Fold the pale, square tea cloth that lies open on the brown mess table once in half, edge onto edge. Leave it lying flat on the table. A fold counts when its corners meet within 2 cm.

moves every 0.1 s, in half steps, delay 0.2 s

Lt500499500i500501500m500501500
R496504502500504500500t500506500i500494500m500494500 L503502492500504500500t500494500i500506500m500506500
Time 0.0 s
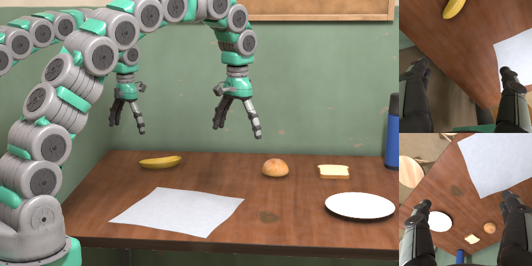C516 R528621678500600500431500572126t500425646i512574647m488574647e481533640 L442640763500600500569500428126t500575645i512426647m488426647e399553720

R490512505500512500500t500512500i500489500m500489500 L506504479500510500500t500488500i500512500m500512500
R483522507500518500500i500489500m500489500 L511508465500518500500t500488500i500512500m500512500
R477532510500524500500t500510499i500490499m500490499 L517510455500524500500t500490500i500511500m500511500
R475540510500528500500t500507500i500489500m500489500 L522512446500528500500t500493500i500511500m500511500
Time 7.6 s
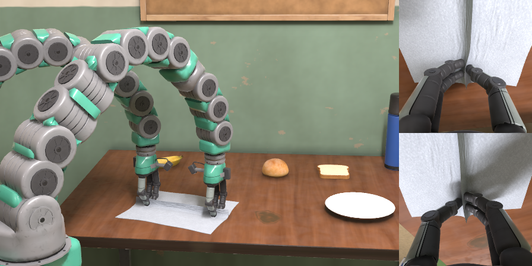C516 R512683686500600501541499591000t500487646i512504647m488505647e482565659 L462683707500600501459501409000t500508647i512491647m488491647e422569686

R502490500504500498500 L500490502504500498500
R502472502508500497500 L500472504508500497500
R505446508510500495500 L503444510510502495500
R507426513510500495500 L505424516510502495500
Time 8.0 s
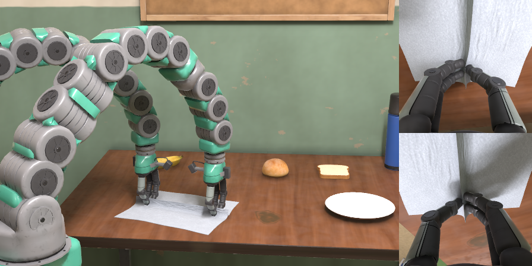C516 R513681686501600504541496591000t500487646i512504647m488505647e481562657 L462681708501600504460504409000t500508647i512491647m488491647e421566684

R512412521510500495500 L508414525510500495500
R514412529510500495500 L510416531510498497500
R517418541512500495500 L513420541512500497500
R520424549512500495500 L514426551512500497500
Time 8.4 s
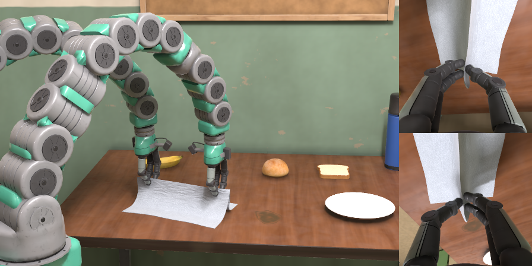C516 R515662691506599512540487590000t500487646i512504647m488505647e477551652 L464661714506599512460513409000t500508647i512491647m488491647e416555681

R525432558510500495500 L519438561510500495500
R529444566512500495500 L523450568510500495500
R527466560512500495500 L521470563512500497500
R522486546510500495500 L518488549512500497500
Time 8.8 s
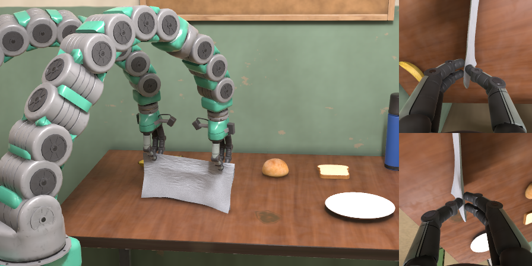C516 R519650703508598519540479589000t500487646i512504647m488505647e476546653 L468649725509598518460520411000t500508647i512491647m488491647e414551684

R507508510506500498500 L503510512
R490526471 L484530475
R478540446 L474546448
R473552434 L469554434
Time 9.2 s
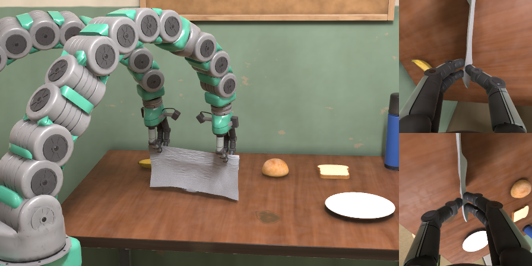C516 R520651705510597523540475588000t500487646i512504647m488505647e477547652 L470650728510597523461525412000t500508647i512491647m488491647e415552684

R470558430 L465562431500500500500
R470560430 L465566431
R473564432 L466568430
R473564434 L469568432
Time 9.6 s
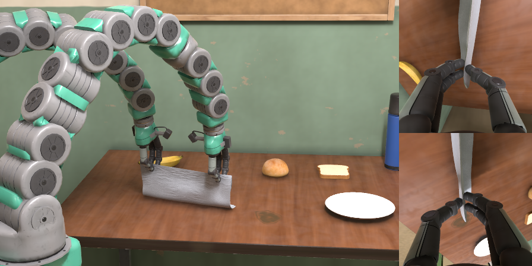C516 R514663691510597524540474588000t500487646i512504647m488505647e477549645 L463663714511597524461526412000t500508647i512491647m488491647e415554672

R473562436 L469566438
R478556444 L472560444
R482548453 L476550454
R487536465 L479540464
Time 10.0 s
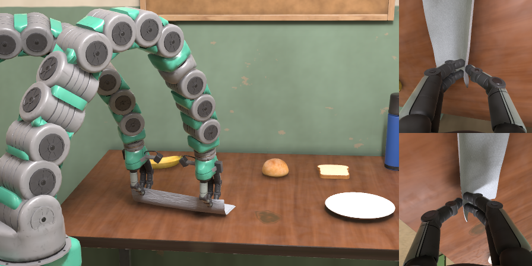C516 R508677678510597524540474588000t500487646i512504647m488505647e480554638 L457676701511597524461526412000t500508647i512491647m488491647e417560662

R492520481 L490522481
R499506492 L495510492
L496504498
hold
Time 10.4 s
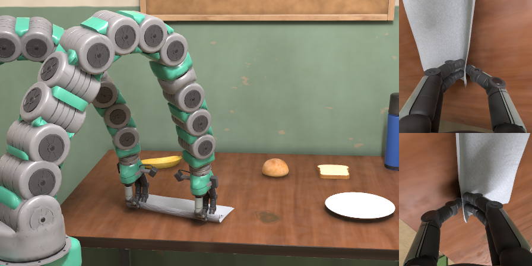C516 R506682673510597523540475588000t500487646i512504647m488504647e481557636 L455681696511597524461526412000t500508647i512491647m488491647e417563659

Lm500515493
R502498498498500500500t500512494i500492495m500494496 L496502498498500502500t500488493i500509496m500508496
R502498496496500500500t500494499i500512500m500513500 L496502496494500502500t500508498i500491499m500490499
R495498482488500505500t500479500i500526500m500523500 L489502483486500505500t500526499i500476499m500476499
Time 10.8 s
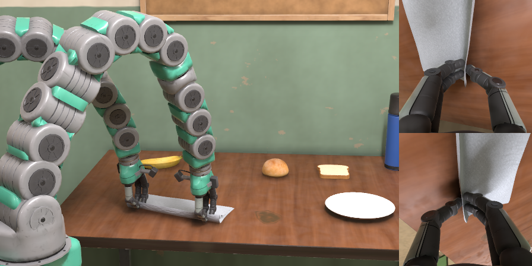C516 R506682673510597522540475588000t500487646i512504647m488505647e481557636 L455681696510597523460525412000t500508646i512491647m488491647e417562659

R487498467481500510500t500475500i500525500m500530500 L481502467481500510500t500529500i500473500m500473500
R483498459475500510500i500525499m500524500e477492534 L481500457477500512500
R480500455473500512500i500514499m500514500e477498540 L480502455473500512500m500490500
R486508469479500510500t500497500e487508535 L488508469477500510500t500503500
